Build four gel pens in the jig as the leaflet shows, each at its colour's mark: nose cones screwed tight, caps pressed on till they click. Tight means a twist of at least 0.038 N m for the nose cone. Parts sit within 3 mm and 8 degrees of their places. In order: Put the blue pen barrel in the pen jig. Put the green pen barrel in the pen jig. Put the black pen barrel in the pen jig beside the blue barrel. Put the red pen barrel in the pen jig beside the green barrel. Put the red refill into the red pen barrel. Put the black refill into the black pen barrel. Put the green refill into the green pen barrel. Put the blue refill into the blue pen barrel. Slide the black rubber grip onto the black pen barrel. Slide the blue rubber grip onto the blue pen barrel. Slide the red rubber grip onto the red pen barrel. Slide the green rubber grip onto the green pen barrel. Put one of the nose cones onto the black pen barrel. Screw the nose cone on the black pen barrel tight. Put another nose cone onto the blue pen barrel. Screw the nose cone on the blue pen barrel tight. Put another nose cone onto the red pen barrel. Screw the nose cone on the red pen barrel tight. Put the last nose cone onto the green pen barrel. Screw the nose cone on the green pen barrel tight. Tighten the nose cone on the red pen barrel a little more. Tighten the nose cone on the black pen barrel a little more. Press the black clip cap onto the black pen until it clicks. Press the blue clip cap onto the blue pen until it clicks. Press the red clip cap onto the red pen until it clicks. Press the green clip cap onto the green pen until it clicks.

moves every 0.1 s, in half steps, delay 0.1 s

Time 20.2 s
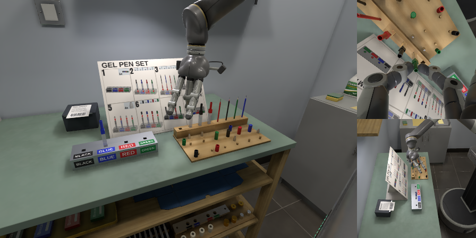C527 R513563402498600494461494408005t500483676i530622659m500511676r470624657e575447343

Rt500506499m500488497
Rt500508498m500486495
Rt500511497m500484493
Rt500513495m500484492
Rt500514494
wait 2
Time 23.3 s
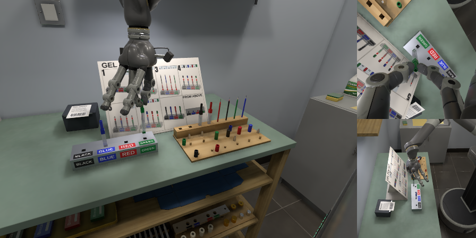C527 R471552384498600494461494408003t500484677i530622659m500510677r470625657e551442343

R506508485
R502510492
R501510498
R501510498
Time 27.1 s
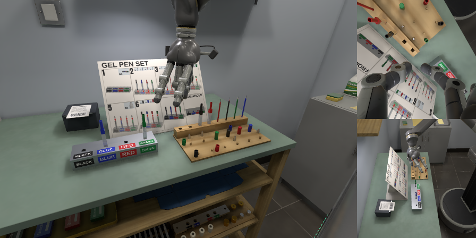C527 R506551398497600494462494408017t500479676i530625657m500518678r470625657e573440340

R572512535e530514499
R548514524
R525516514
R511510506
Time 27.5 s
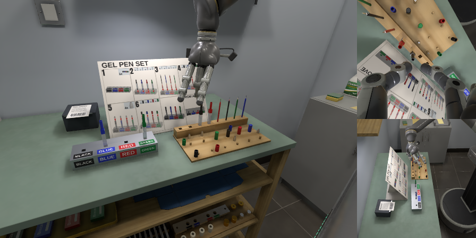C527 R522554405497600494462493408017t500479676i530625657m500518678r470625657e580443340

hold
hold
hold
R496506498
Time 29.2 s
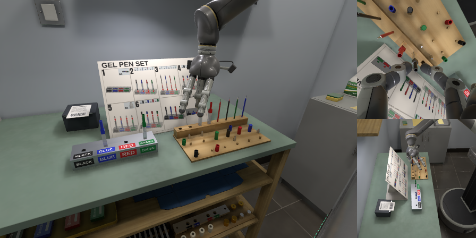C527 R522563406498600494461494408013t500480676i530625657m500516677r470625657e579447342

Rt500505500m500493499
Rt500507499m500489497
Rt500510498m500486495
Rt500512496m500484493
Rt500513495m500483492
Rt500514493
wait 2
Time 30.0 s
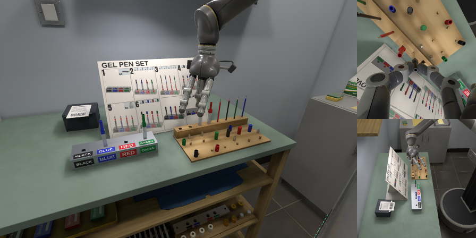C527 R522563406498600494461494408003t500484677i530625657m500510677r470625657e579447342

hold
R500488500
R500472500
R500458500
R499452502e502478488
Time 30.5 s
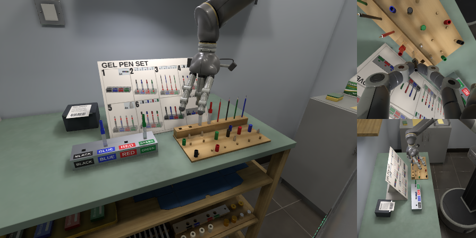C527 R522560406498600494461494408003t500485676i530625657m500510677r470625657e579446342

R486460513e492492498
R467470523e475502509
R436478517e455506516
R409478507e440506517
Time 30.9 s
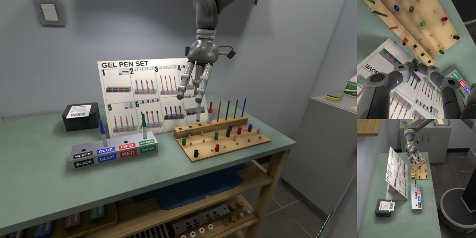C527 R519551408497600495461494408003t500485676i530625657m500510677r470625657e577443341

R398480494e435504514
R397484484e437502511
R398488478e439502507
R396490472e440504506
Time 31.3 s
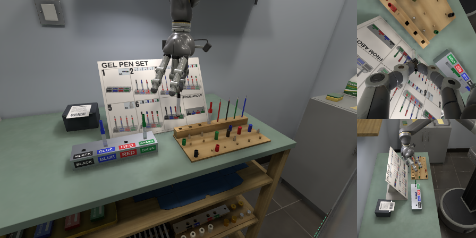C527 R498547408498600494461494408003t500485676i530625657m500510677r470625657e563444344

R397492468e440506506
R399494467e439506503
R401494464502500501500e438506500
R401496459e437508497
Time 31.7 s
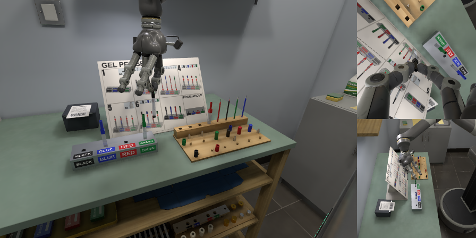C527 R475545401498600494461494408003t500485676i530625657m500510677r470625657e549446345

R401496457e436510496
R402500455e434512495
R405502452e436512492
R407506449e435514489
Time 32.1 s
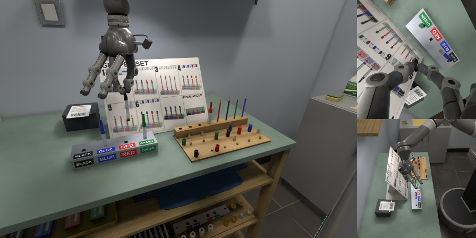C527 R453545391498600495461494408003t500485676i530625657m500510677r470625657e535448344

R412508444e438514488
R417512440e443514487
R431520434e454510488
R447524434e468508492
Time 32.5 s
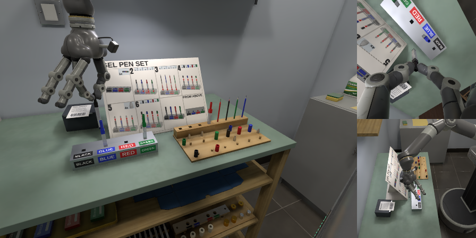C527 R435546381498600495461494408003t500485676i530625657m500510677r470625657e520451341

R472522451
R494516469
R502508485
hold
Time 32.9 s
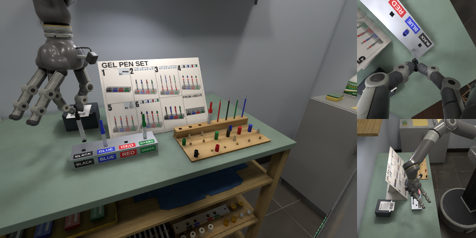C527 R426552368498600495461495408003t500485676i530625657m500510677r470625657e516452340

R500500500
hold
hold
R501500494
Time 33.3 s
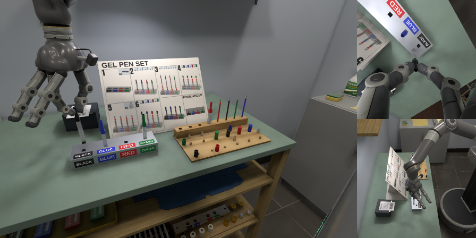C527 R426552367498600495461494408003t500485676i530625657m500510677r470625657e517452340

R503500486
R504502480
R505506478
R505510482
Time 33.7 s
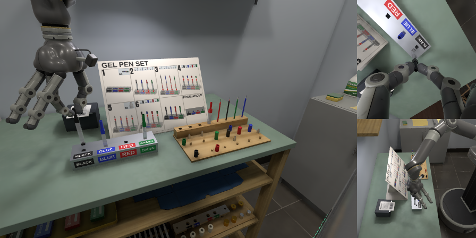C527 R427552365497600495461494408003t500485676i530625657m500510677r470625657e518450340

R503510490
R502508496
R501510498
R500510500
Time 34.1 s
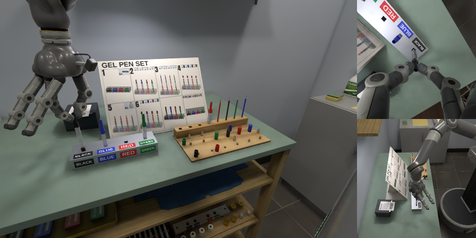C527 R428554362497600495461494408003t500485676i530625657m500510677r470625657e518450340

R500508500
hold
hold
hold
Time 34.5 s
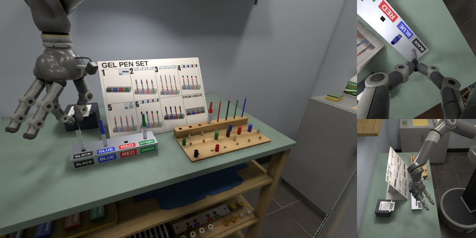C527 R428556362498600495461494408003t500485676i530625657m500510677r470625657e518451340

R500506500
R501516503
R501524503
R503526504
R504524502
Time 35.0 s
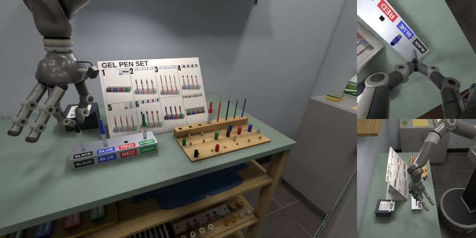C527 R428559362498600495461494408003t500485676i530625657m500510677r470625657e517453341

R502518501
R500510500
hold
hold
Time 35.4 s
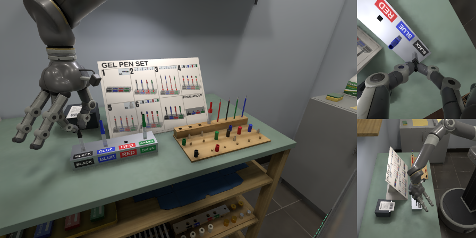C527 R428563363498600495461494408003t500485676i530625657m500510677r470625657e517455342

Rt500501500m500497498
Rt500501500m500499500
Rt500499500m500501500
R500498500t500499499m500501500
R500488500t500497500m500502500
R500476500t500496500m500503500
R508466502t500496500m500505500
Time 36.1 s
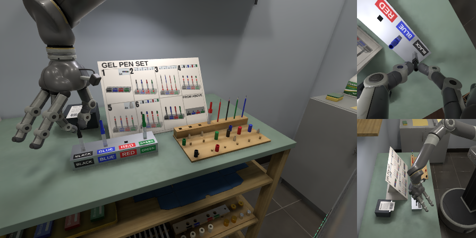C527 R428562363498600495461494408008t500482676i530625657m500513678r470625657e517454341

R520466509t500498499e520482502
R545472522m500503500e542480507
R568480531e557476509
R584484537e568476510
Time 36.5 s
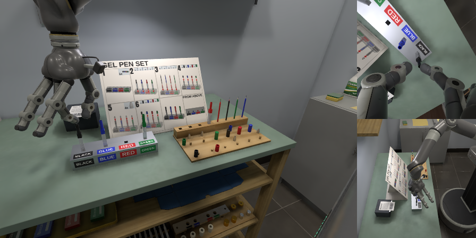C527 R433555365497600495461495408015t500479676i530625657m500518678r470625657e522449342

R592488540e571476507
R594492541e570480506
R593492542e569482504
R593494542e565486502
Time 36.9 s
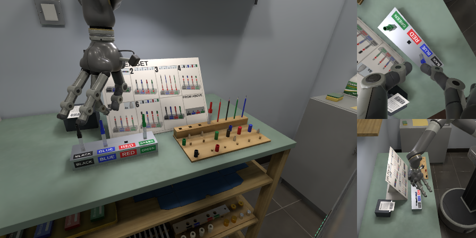C527 R452552374497600495461494408016t500479676i530625657m500518678r470625657e539444343

R593496542e563488498
R594496541e561490497
R594496541e559492496
R593498542e556494494
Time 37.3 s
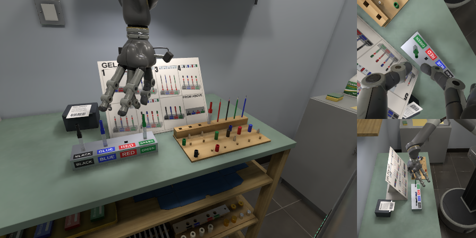C527 R473551383497600495461494408016t500479676i530625657m500518678r470625657e554441343

R593500542e554496493
R593500542e552498492
R594500541e550500493
R596502542e548502492
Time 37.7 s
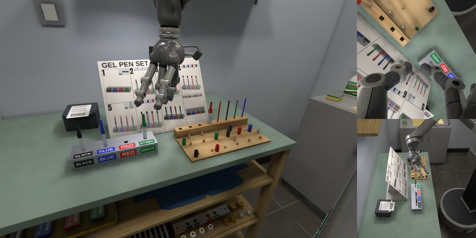C527 R494551393497600495462494408016t500479676i530625657m500518678r470625657e567440341

R593504542e545506493
R593504542e542508494
R593506542e540510494
R586510538e534514496
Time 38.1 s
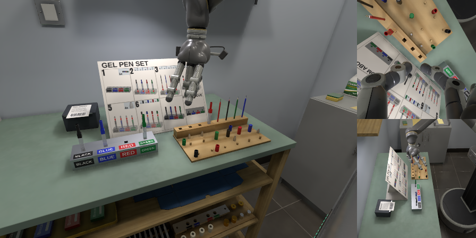C527 R515552402497600495462494408016t500479676i530625657m500518678r470625657e577441340

R574512532e529514498
R552512522e518512501
R532512513e510510503
R512508507
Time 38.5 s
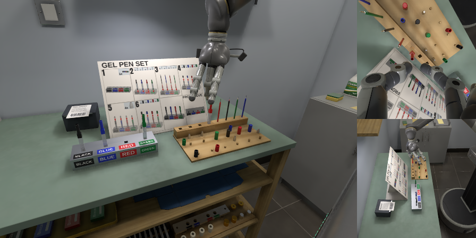C527 R530554409497600495461494408016t500479676i530625657m500518678r470625657e584444339

hold
hold
hold
R498504499
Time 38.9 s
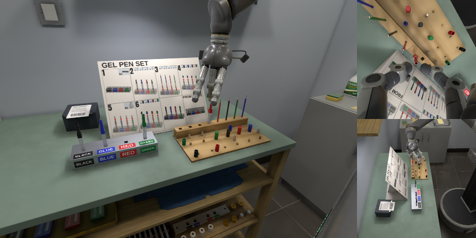C527 R533555410497600495461494408016t500479676i530625657m500518678r470625657e585445339

R497512496
R497520496
R498524499
R500524500
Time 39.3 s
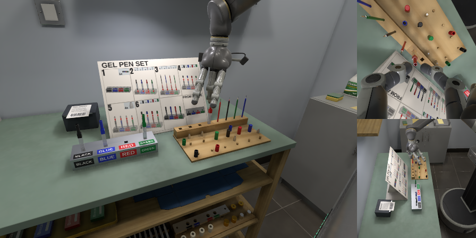C527 R532558410498600495461494408016t500479676i530625657m500518678r470625657e584446340

R500520500
R500516500
R500512500
hold
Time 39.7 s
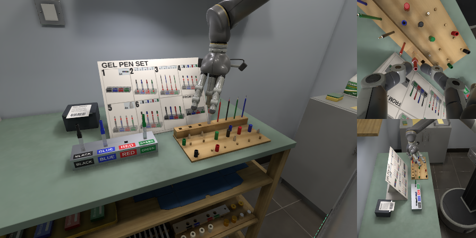C527 R532562410498600495461494408016t500479676i530625657m500518678r470625657e584448341

hold
hold
Rt500506500m500488497
hold
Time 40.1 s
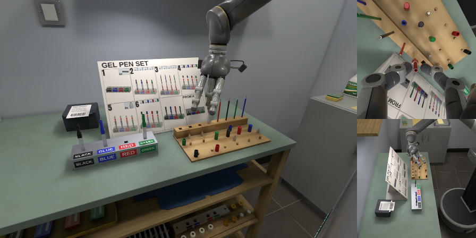C527 R532563410498600495461494408016t500479676i530625657m500518678r470625657e584448341

hold
Rt500505500m500493498
Rt500507499m500490497
Rt500509499m500487496
Rt500511498m500486495
Rt500512496m500484493
Rt500513494m500483492
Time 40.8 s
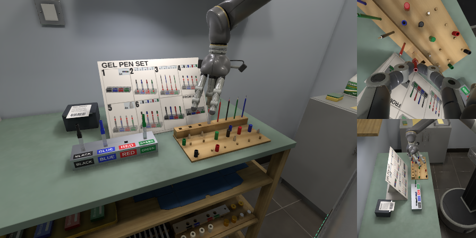C527 R532563410497600495461494408003t500484678i530625657m500510678r470625657e584448341

hold
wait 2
R500490500
R500476500
R500462500
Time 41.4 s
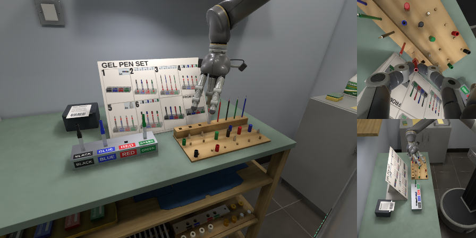C527 R532561410497600495461494408003t500485677i530625657m500510678r470625657e584448341

R498454499
R490458510
R478470520e482502508
R449476522e465510517
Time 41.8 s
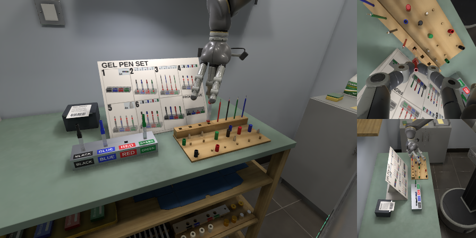C527 R531552411497600495461494408003t500485677i530625657m500510678r470625657e583443339

R424476517e448508519
R409478504e442504518
R403482490e442500514
R402486483e444498510
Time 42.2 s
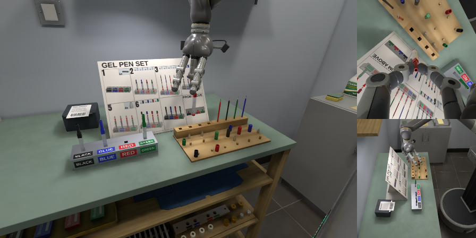C527 R514548413498600495461494408003t500485677i530625657m500510678r470625657e573445343

R403488476e447498509
R405490470e450500507
R406494467
R407496462
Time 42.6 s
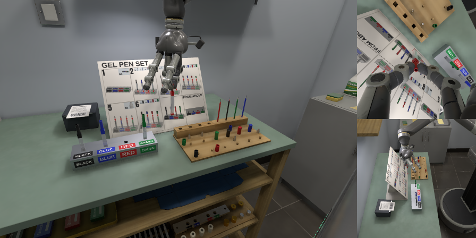C527 R492545408498600495461494408003t500485677i530625657m500510678r470625657e561445345

R406496459
R411500455
R412504452e453506502
R418508446e458508502
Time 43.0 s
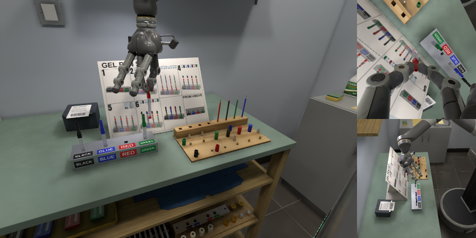C527 R472545398498600495461495408003t500485677i530625657m500510678r470625657e549444345

R424514440
R439520437
R459524438
R482522454
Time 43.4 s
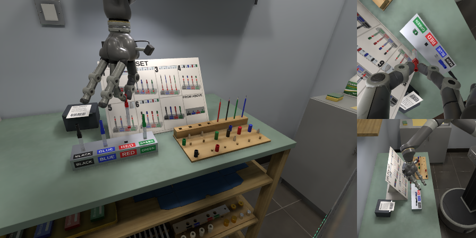C527 R457549385498600495461495408003t500485677i530625657m500510678r470625657e540445344

R498516471
R503508486
hold
hold
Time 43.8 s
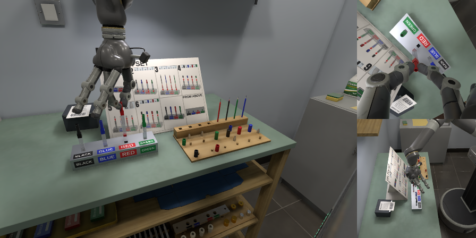C527 R456552379498600495461495408003t500485677i530625657m500510678r470625657e540444344

hold
R503502495
R504502489
R505504482
R506506481
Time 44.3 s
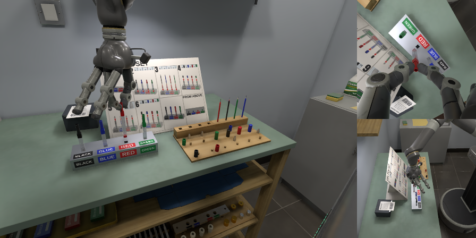C527 R456552378497600495461494408003t500485677i530625657m500510678r470625657e540444344

R506508485
R503510495
R501510498e502510505
R501510498e502510505
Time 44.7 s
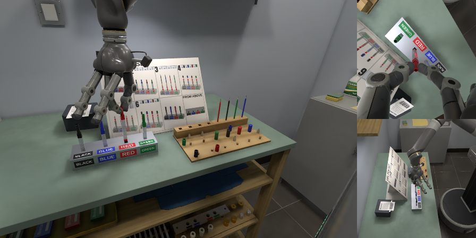C527 R457554375497600495461494408003t500485677i530625657m500510678r470625657e541443343

R501508498e500508504
R500508500
hold
hold
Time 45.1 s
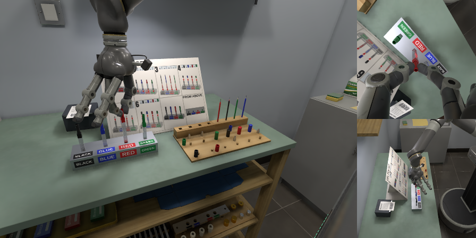C527 R457556375498600495461494408003t500485677i530625657m500510678r470625657e542445344

hold
R501506498
R502516501
R502524501
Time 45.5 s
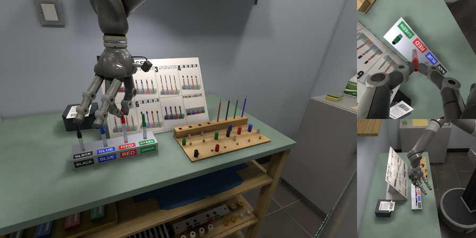C527 R457557375498600495461494408003t500485677i530625657m500510678r470625657e542445344

R500526500
R500524500
R500518500
hold
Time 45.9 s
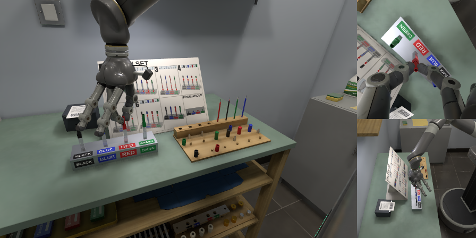C527 R458563375498600495461494408003t500485677i530625657m500510678r470625657e541448346

R501502498
hold
R500502500
Rt500500499m500496498
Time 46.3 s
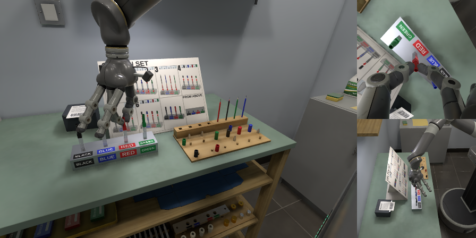C527 R458563375497600495461494408003t500485677i530625657m500511678r470625657e541448346

Rt500500499m500499500
Rt500499500m500501500
Rt500499500m500502500
Rt500498500m500503500
Rt500496500m500504500
Rm500504500
Rt500498499
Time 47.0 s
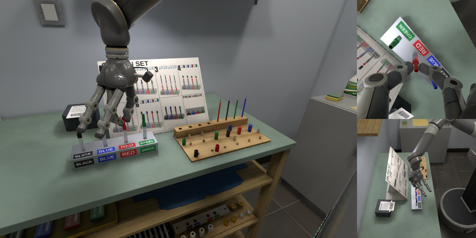C527 R458563375498600495461494408009t500482677i530625657m500514678r470625657e541448346

Rt500500499
hold
R500498500
R500486500
R502474501
R509466505
